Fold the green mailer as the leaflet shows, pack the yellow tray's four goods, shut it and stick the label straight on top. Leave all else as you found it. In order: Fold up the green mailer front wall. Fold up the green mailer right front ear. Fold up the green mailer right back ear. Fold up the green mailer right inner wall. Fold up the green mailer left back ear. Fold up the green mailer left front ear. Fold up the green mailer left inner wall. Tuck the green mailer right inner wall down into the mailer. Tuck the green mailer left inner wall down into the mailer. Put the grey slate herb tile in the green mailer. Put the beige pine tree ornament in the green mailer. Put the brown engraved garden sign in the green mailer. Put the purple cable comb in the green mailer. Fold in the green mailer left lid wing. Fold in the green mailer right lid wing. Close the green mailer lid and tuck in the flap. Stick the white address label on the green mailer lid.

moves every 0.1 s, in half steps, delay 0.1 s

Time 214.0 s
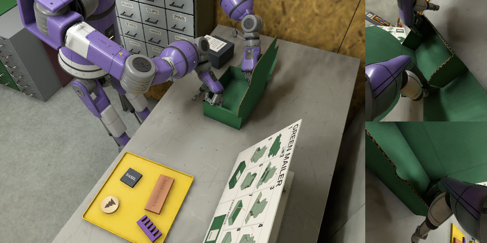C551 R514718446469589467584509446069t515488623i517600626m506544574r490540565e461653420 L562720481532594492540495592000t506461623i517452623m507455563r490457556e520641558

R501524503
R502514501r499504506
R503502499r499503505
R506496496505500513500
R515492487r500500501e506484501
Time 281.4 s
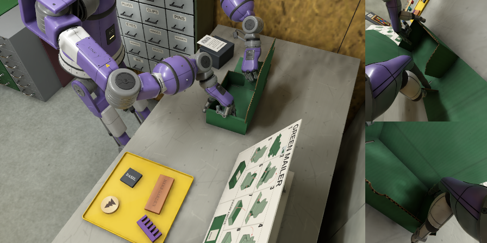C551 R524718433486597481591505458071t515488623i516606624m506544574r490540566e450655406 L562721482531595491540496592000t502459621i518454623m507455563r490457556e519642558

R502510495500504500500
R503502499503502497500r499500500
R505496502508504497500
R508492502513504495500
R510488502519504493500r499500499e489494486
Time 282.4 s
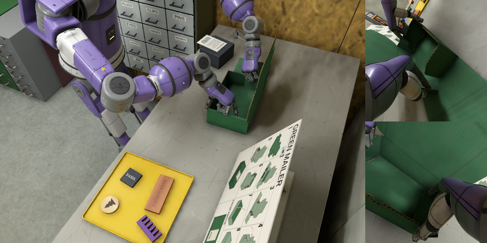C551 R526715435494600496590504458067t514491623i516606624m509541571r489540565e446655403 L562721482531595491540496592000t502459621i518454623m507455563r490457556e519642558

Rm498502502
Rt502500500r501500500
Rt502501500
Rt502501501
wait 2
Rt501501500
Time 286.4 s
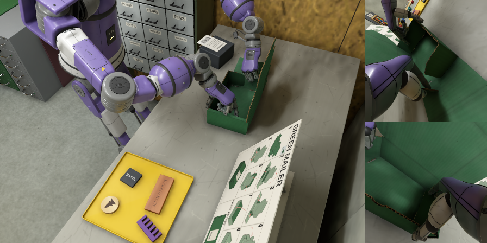C551 R527715435494600497590504457067t515492623i516606624m506544574r490540566e447655403 L563721482531595491540496592000t502459621i518454622m507455563r490457556e519642558

hold
hold
hold
hold
hold
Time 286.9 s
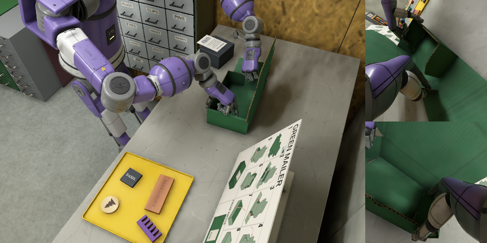C551 R527715435494600497590504457068t516492623i516606624m506544574r490540566e447655403 L563721482531595491540496592000t502459621i518454622m507455563r490457556e519642558

hold
hold
hold
hold
Rr499500501
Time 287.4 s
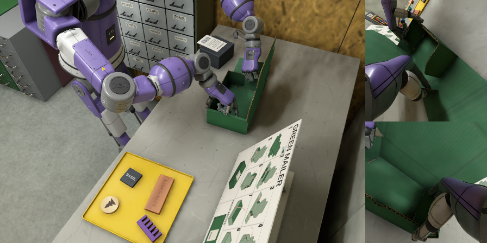C551 R527715435494600497590504457068t516492623i516606624m506544574r490540566e447655403 L563721482531595491540496592000t502459621i518454622m507455563r490457556e519642558

hold
hold
hold
hold
Rt499500500r501501500
R504504500
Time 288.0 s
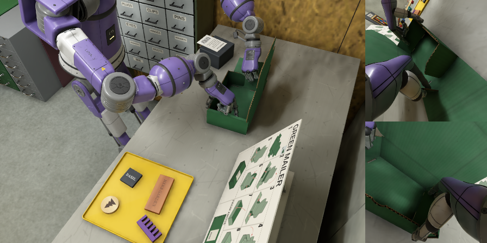C551 R527715435494600497590504457068t516492623i516606624m506544574r489540567e447655403 L563721482531595491540496592000t502459621i518454622m507455563r490457556e519642558

R507506499502498501500
R509510500502496501500
R507512499t501500500r500500499
R504514500
R504516500
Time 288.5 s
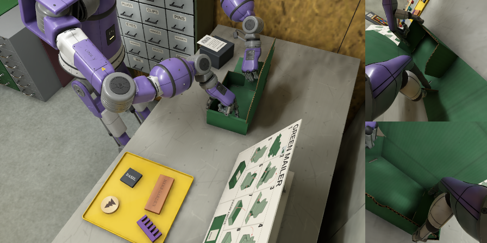C551 R527716435494600497591505459069t514491623i516606624m506544574r490541566e447655403 L563721482531595491540496592000t502459621i518454622m507455563r490457556e519642558

R503520499r500499500
R503522499t502501500
R503526499
Rr499500500
R501524498t503502501
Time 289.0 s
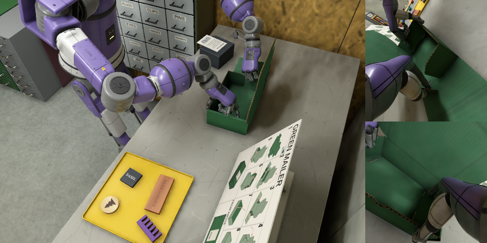C551 R528716436495600496591504460070t514490622i516606624m506544574r490540566e447655404 L563721482531595491540496592000t502459621i518454622m507455563r490457556e519642558

hold
R501524498
hold
Rr500501501
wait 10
Rt503503500
hold
Rr501500501
Rt502501501
hold
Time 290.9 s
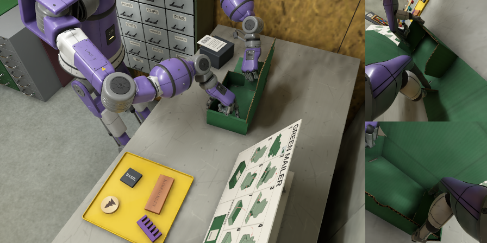C551 R528716436495600496591503459069t516491622i516606624m506544574r490540566e447656404 L562721482531595491540495592000t502459621i518454622m507455563r490457556e519642558

Rr500501501
hold
Rr499501501
hold
hold
hold
hold
hold
Rt501503500
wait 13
Rt502501500
hold
hold
hold
hold
hold
hold
hold
hold
hold
hold
hold
hold
Rr499501501
hold
hold
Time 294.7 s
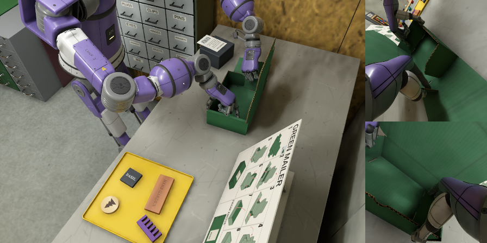C551 R528716435495600495591502459069t516491622i516606624m506544574r490540566e447656404 L562721482531595491540495592000t502459621i518454622m507455563r490457556e519642558

Rr500501502
Rt501501501
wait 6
Rr500501501
hold
hold
hold
L498528504
L499518502
L501512498505500502500
Rr500500501 L501506494504498500500
L498504486503494499500
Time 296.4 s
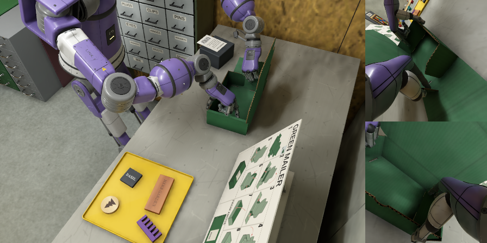C551 R528716436495600495591503459070t516490622i516606624m506544574r490541566e447656404 L563721482530595492539495592000t502459621i518454623m507455563r490457556e520642558

L494504480503490499500
L492502479503486499500t516465482i506526482
L489500480503486499500
L491502487
Ri499500500r500500499
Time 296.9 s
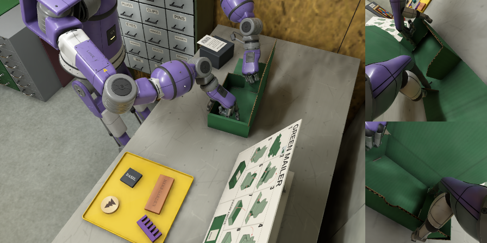C551 R528719435494600497591504459068t517491623i516606624m506544574r490541567e446656404 L561720478530595496530495595000t503459622i518454623m507455563r490457556e521640557

hold
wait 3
Rt500501500
L497506501
L497508503
hold
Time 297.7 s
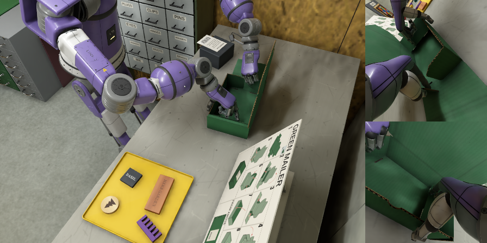C551 R528719435494600497591505459068t517492623i515606624m506544574r490541566e446656404 L561720477530595496529495595000t503459622i518454623m507455563r490457556e520640556

hold
L500504500
hold
Ri501500500
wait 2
Ri500499500
Rt499500500i500498500
Ri499497501
Ri499497501 Lt515465482
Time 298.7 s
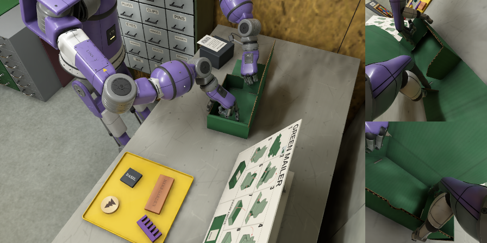C551 R528719435494600497591505459067t516492623i516605624m506544574r490541566e446657404 L560721477530595496529495595000t503459622i518454623m507455563r490457556e520640557

Ri499496501
Ri500495501
Rt501500500i500496501
Ri500497501
Ri500497501
Ri500497501
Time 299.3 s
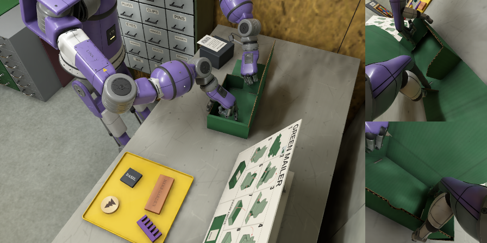C551 R528719435494600497591505459065t516492623i516599625m506544574r490541566e446657404 L560721477530595496529495595000t503459622i518454623m507455563r490457556e520640557

hold
Ri499498500
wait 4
Rt501500500
Ri500499500
hold
hold
hold
Rt501500500i501499501
hold
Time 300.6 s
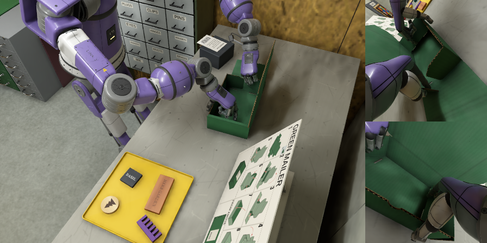C551 R528719435494600497591505459064t517491622i515596626m506544574r490541566e446657404 L560721477530595496529495595000t503459622i518454623m507455563r490457556e520640557

hold
Ri500499500
hold
Ri499501499
Rt501501500
Lt514465483
Rt501500500i499501500
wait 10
Ri501500500
hold
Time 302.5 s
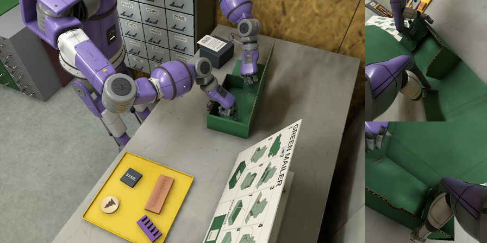C551 R528719435494600497591505459064t518491622i515597626m506544574r490541566e446657404 L560721477530595496529495595000t503459622i518454623m507455563r490457556e520640557

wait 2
Ri499500500
hold
R500500500 L500504500
R501490494501500494500 L500508500
R501478487501502487500t500501500 L500516500
R499474482501502483500i500504499 L500522500e503502488
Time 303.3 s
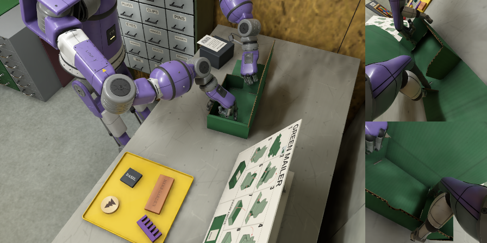C551 R528718435497600498591502459064t519491622i515597626m506544574r490541566e446657403 L560721477531595496529495596000t502459622i518454623m507455563r490457556e520640557

R498476481498502481500i500508498 L500526500
R497482479494504480500i500508498 L502528501t517465482
R495482478492504479500
R493486477490504482500t499501501
R492486479491504485500t498501501
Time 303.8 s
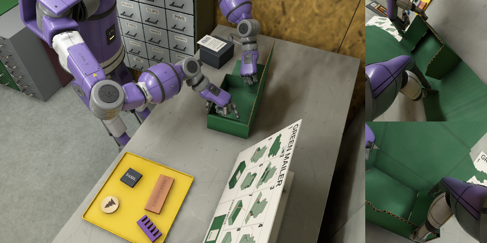C551 R526712430514599493589484457069t519491622i515605624m506544574r490541566e439657398 L560721477531595495529495596000t502459622i518454622m507455563r490457556e521640556

R493490481493506486500e483500490
R494492484494508489500t498502500
R499494488496506494500
R502498495499502497500t498502500
hold
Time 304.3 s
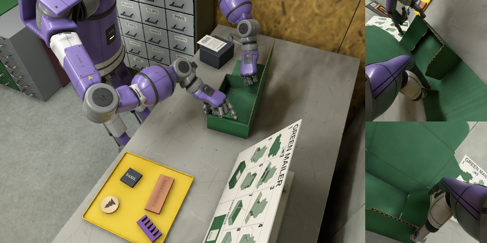C551 R524709426523596487584473454069t517491622i515606624m506544574r490541566e434658396 L560721477531595495529495596000t502459622i518454622m507455563r490457556e520640556

hold
hold
hold
Rt498501500
hold
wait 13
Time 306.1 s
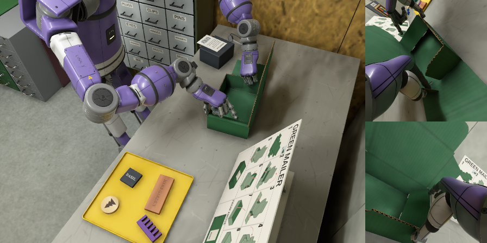C551 R524709426524596487584473454069t516491622i515606624m506544574r490541566e434658396 L560721477531595495529495596000t502459622i518454622m507455563r490457556e521639556

hold
hold
hold
hold
Rt498502500
hold
hold
hold
hold
hold
Rt500501500
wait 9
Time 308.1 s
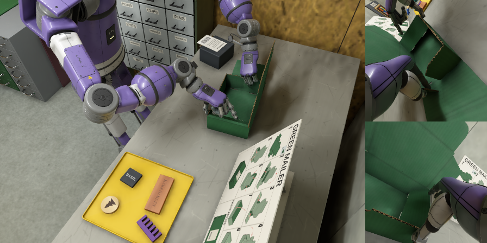C551 R524709426524596487584473454069t515491622i515606624m506544574r490541566e434658396 L560721477531595495529495596000t502459622i518454622m507455563r490457556e521639556

hold
hold
hold
hold
Rt500501501
hold
hold
Rt501501500
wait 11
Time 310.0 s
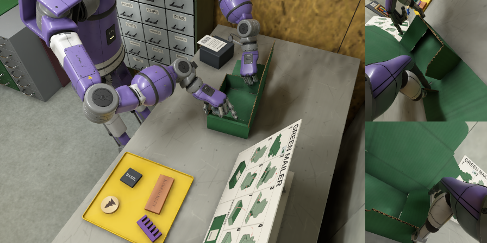C551 R524709426524596487584473454069t516491622i515606624m506544574r490541566e434658396 L560721477531595495529495596000t502459622i518454622m507455563r490457556e520639556

hold
hold
hold
hold
hold
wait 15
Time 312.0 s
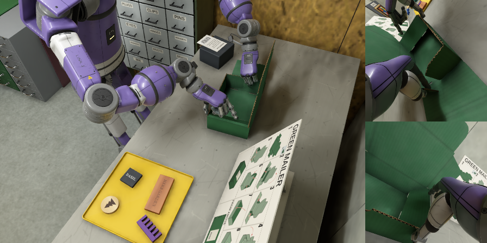C551 R524709426524596487584473454069t516491622i515606624m506544574r490541566e434658396 L560721477531595495529495596000t502459622i518454622m507455563r490457556e521640556

hold
hold
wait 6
R501500498499508497500
R499500497497512497500
R504508495504508506500
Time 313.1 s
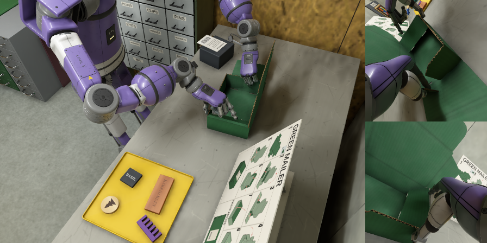C551 R524708426524596486582472451069t516491622i515606624m506544574r490541566e434658396 L560721477531595495529495596000t502459622i518454622m507455563r490457556e521640556

R509518495511502518500
R511520494512500521500
R510520498511498518500
R506522496507498514500
hold
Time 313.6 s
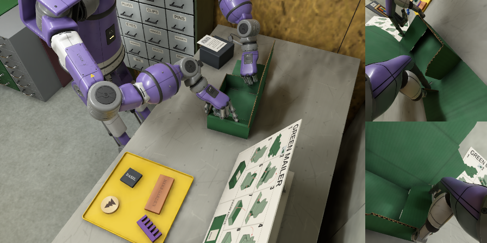C551 R525710426513599493584485449071t516491622i515609622m506544574r490541566e437657397 L560721477531595495529495596000t502459622i518454622m507455563r490457556e520640556

Rt501501500i501495502
hold
Ri501494502
hold
Ri502493503
R501520494505502509500i502492503
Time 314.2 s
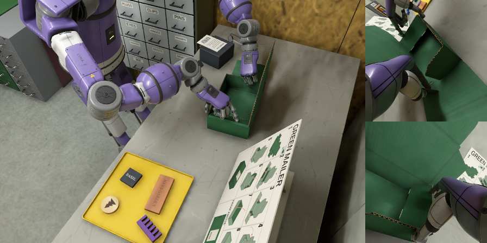C551 R525710426513599492585484449071t516491622i514609622m506544574r490541566e437657397 L560721477531595495529495596000t502459622i518454622m507455563r490457556e520640556

hold
Ri501491503
Ri501491503
Ri501490503
hold
Ri501489503
hold
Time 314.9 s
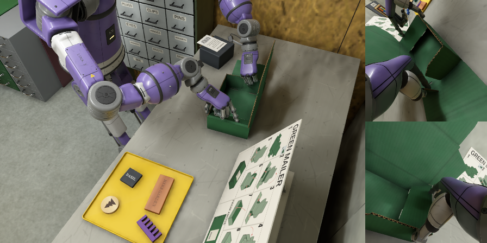C551 R525710426513599492584484449070t516491622i515608623m506544574r490541566e437657397 L560721477531595495529495596000t502459622i518454622m507455563r490457556e521640556

Ri501488504
Ri501487504
Ri501485504
Ri501484504
hold
R499522497
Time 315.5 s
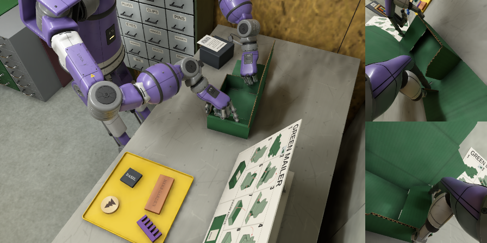C551 R525710425514599492584484449070t516491622i515607623m506544574r490541566e437657397 L560721477531595495529495596000t502459622i518454622m507455563r490457556e521640556

hold
Ri502485504
hold
hold
Ri501485504
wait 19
Ri500485504
hold
hold
hold
hold
Ri501485504
hold
hold
hold
hold
hold
hold
hold
hold
R496512500493502501500
R493502501481504494500e508502506
R494496499476510495500
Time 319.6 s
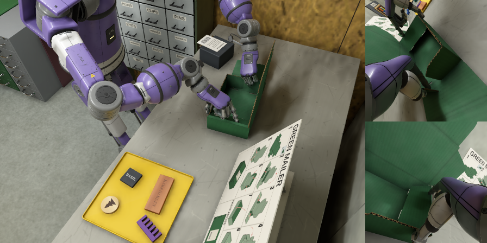C551 R525710426515598489584482449068t516491622i516604624m506544574r490541566e437658397 L560721477531595495529495596000t502459622i518454622m507455563r490457556e521640556

R495494496476516500500
R499498497486512502500i500499500
Ri499508498
R508510497507498510500i499512497
R510518498515492516500i499511497
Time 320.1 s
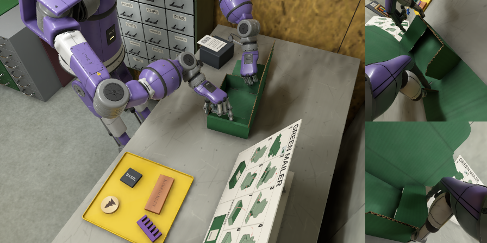C551 R524708425515595473579472446063t517491622i516594627m506544574r490541566e441658400 L560721477531595495529495596000t502459622i518454622m507455563r490457556e521639556

R511518501521488512500i500506498
R510518502523486506500i500503499
R507522503523488506500i502502500
R504526500520490509500
R503524499514494508500i502496502
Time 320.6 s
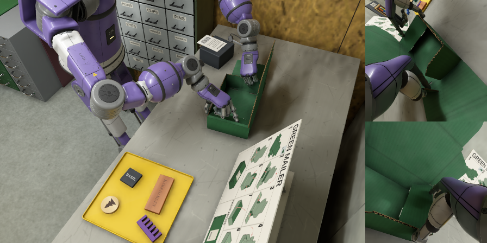C551 R525710426510599490586486451071t515491622i514610622m506544574r490541566e439657398 L560721477531595495529495596000t502459622i518454622m507455563r490457556e521640556

Ri501494502
Ri500493503
Rt501501500i499491503
Ri498490504
Ri498489504
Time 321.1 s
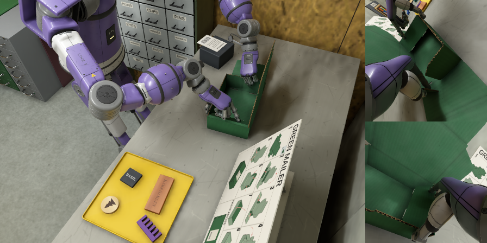C551 R526712427509599495588490453071t516491622i517611622m506544574r490541566e438657397 L560721477531595495529495596000t502459622i518454622m507455563r490457556e521640556

Ri498488504
Rt501501501i497487504
Ri497487504
Ri497487504
Ri497486504
Ri497486504
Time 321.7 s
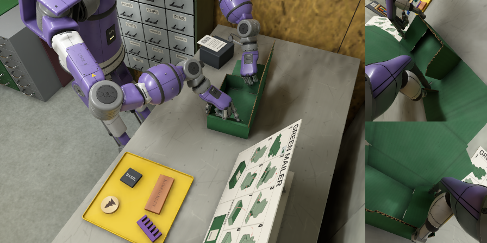C551 R526712427509599495588489453071t516490622i517609623m506544574r490541566e438657397 L560721477531595495529495596000t502459622i518454622m507455563r490457556e521640556

Ri497486504
Ri497485504
hold
Ri496486504
hold
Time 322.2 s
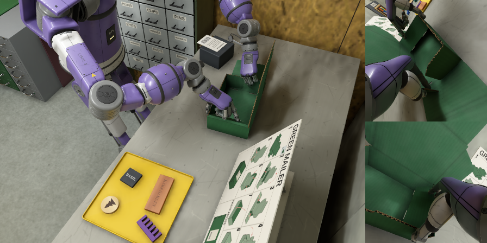C551 R526712427509599495588489454070t516490623i516606624m506544574r490541566e438657397 L560721477531595495529495596000t502459622i518454622m507455563r490457556e521640556

Ri496486503
R496516494502504505500
Ri496490502
Ri495494501
Ri495496500
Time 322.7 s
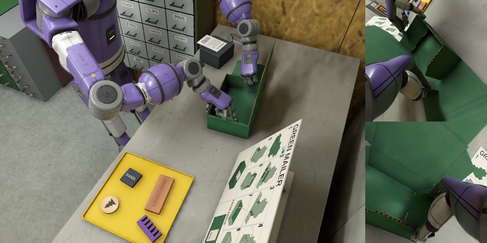C551 R526712427510599496588489454066t516491623i516599626m506544574r490541566e438657397 L560721477531595495529495596000t502459622i518454622m507455563r490457556e521640556

Ri495497500
R496506494498502499500i495498500
R495490496491500485500i495499500
R495466498489500480500t501501500i495500499e484494486
R496444500493500486500i498503499e492478483
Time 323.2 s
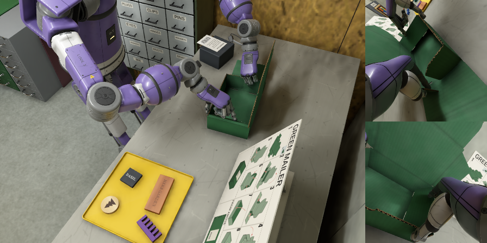C551 R525710427517598492588481455065t517491623i512598626m506544574r490541566e436658396 L560721477531595495529495596000t502459622i518454622m507455563r490457556e521640556

R501446498497492497500i502507498
R503470497497478501500t499499500i503508498
R503488493497468503500t498497501i503506499
R504496491497464503500t498496500
R504500491498462505500
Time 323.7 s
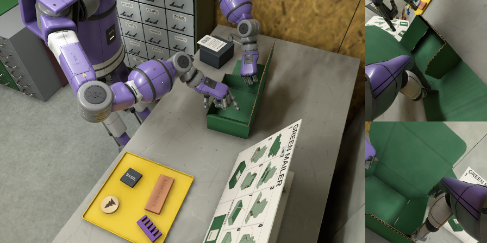C551 R525700426521597491593477472070t516489623i514605624m506544574r490541566e433652391 L560721477531595495529495596000t502459622i518454622m507455563r490457556e521640556

R506502492498462505500
R506502492497462503500
R504500491497462503500
R504500491498462504500e494462484
R507502490498462504500
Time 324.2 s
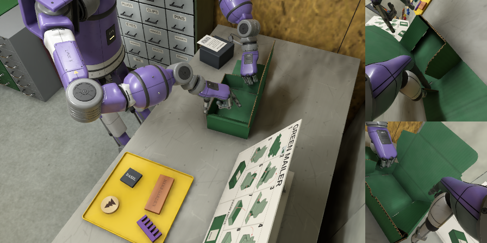C551 R525699425521598495598480506072t515488623i515606624m506544574r490541566e429645387 L560721477531595495529495596000t502459622i518454622m507455563r490457556e521640556

R507502490497462503500
R507502490497462503500
R507502490498464504500
R507502490498462504500
R508500488497462503500
